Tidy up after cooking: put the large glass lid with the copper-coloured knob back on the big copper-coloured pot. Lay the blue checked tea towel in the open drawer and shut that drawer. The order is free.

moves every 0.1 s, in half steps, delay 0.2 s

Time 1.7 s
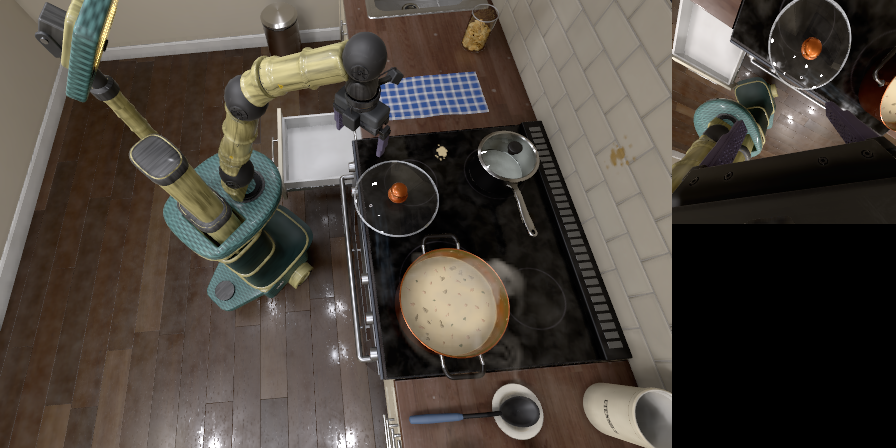C569 R510662364501600500576499435110e445645382

hold
R503502500500504500500
R506508500501508498497
R513518498502516494500
R518526497502524491497
R525532498503530490500
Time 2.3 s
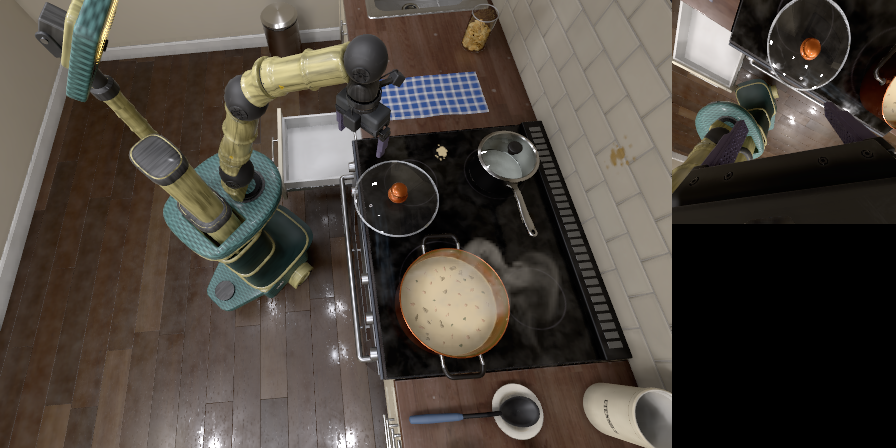C569 R511664364503600501571499430107e444644382

R528536498503534490500
R527538497503534490500
R527536497503534487495
R527536497503534487500
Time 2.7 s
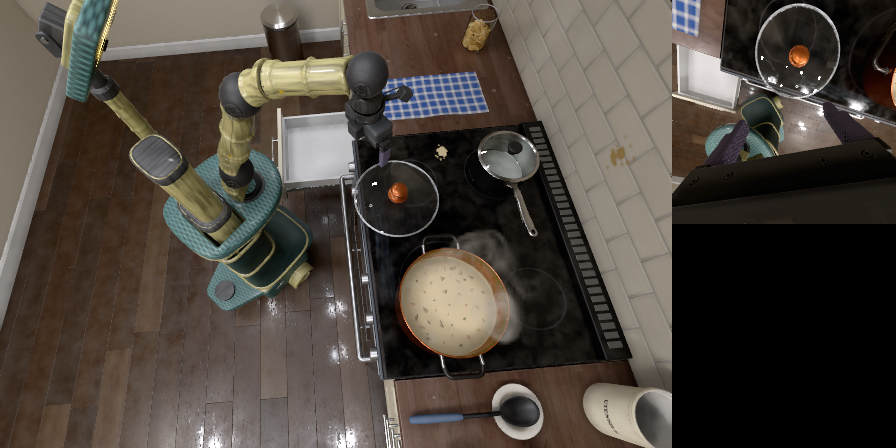C569 R517673363511599502550496413099e442643383

R527536497505534488500
R528536495503534490500
R526536494503534490495
R527536497503534490500
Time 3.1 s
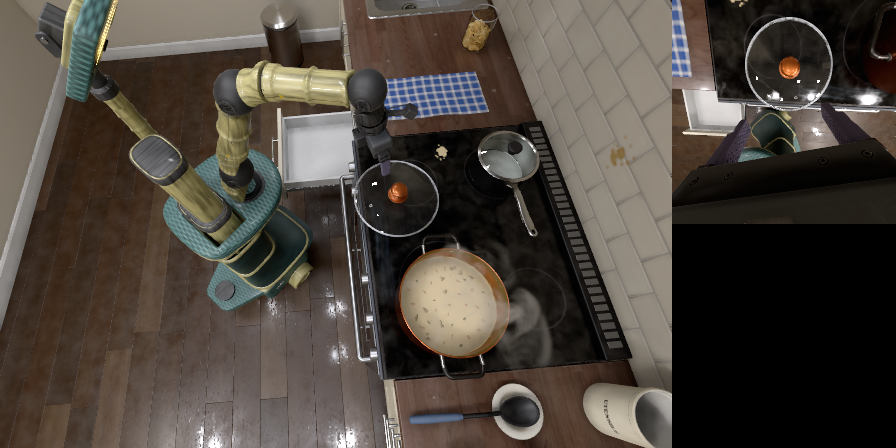C569 R524681362520598501525495403094e439643384

R527534497503534487497
R525536495503534487500
R524536494503534490500
R525536495503534490500
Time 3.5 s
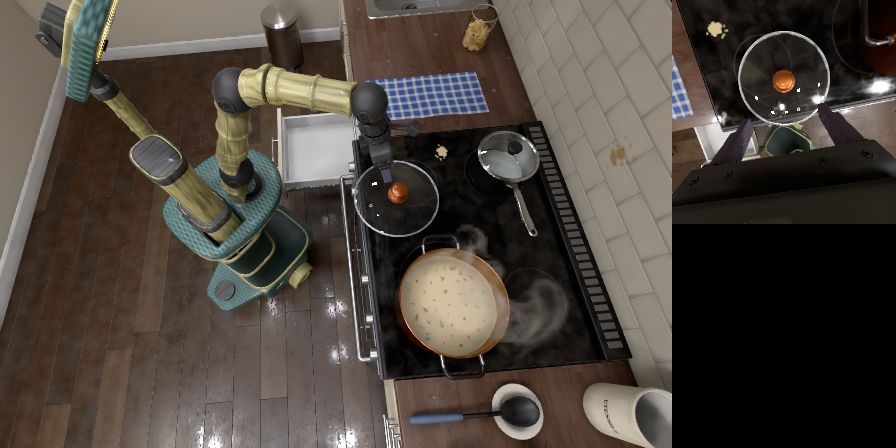C569 R529688361527596498502497400091e438642385

R525538495502532489495
R524536494499532489500
R524536494496534489500
R522538493496534489500
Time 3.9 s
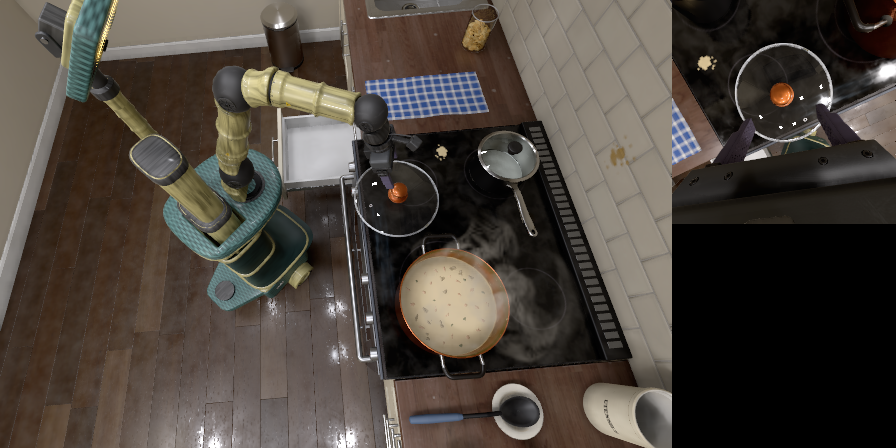C569 R534696360534594492477499403086e439642386

R521538491496534489495
R519536493495534490500
R521536494495532490500
R515528495495526490500
